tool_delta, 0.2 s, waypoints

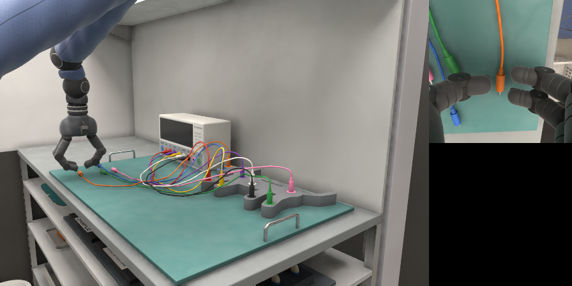R -432 298 1094, -4 100 7, -86 0 -51, 20, tips 0 -22 159, 15 21 160, -15 20 160. Base. Camera 1230, 0 19 98, 100 0 0

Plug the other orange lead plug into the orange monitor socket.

R500500503500500500501t500499500i500500500m500500500 B500500500
